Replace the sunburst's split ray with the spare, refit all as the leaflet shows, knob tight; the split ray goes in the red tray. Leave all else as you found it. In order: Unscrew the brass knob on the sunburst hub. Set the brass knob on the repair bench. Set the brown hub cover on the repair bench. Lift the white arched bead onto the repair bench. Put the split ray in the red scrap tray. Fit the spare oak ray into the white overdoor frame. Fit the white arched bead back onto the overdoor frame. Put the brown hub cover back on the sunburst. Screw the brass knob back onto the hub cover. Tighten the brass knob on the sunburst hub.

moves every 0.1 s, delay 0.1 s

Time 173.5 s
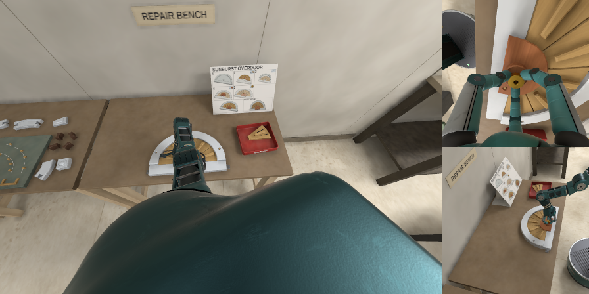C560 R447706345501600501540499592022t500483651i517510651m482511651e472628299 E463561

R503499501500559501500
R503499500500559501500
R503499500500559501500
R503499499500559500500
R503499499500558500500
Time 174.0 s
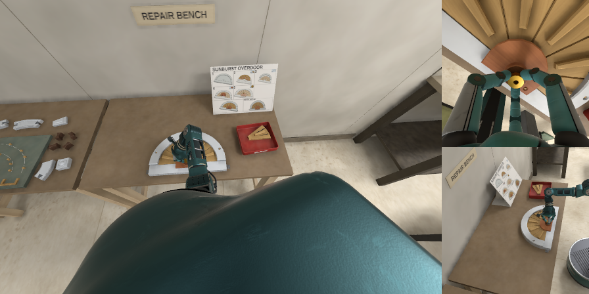C560 R447706345500600499600500509022t500482651i517510651m482511651e479640281 E463561

R503499498501554500500
R502499497501548500500t500537474
R501499498501539500500
R502499498501531500500
R502499497501524501500
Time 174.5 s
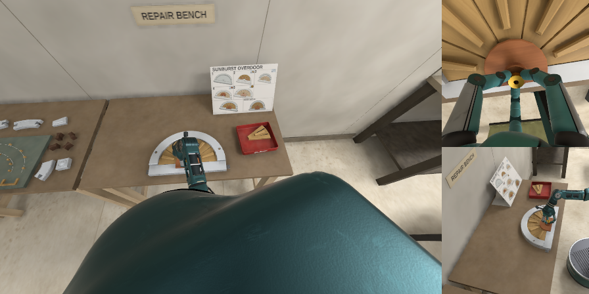C560 R447706346500600500574500433022t500483651i517510651m481511651e479645270 E463561

R502499497500518500500
R502499497500511500500
hold
hold
hold
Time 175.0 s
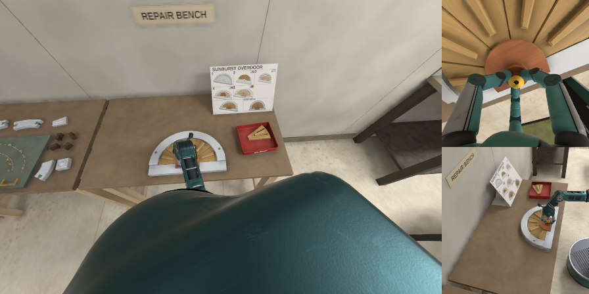C560 R448706346500600500559500419022t500483651i517510651m481511651e479646268 E463561

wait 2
Rt500520490i474485483m526485483
Rt500499500i499500500m501500500
Ri501500500m499500500
Rt500499500
Rt500500499i500500499m499501500
Rt500500499i501501500m498501500
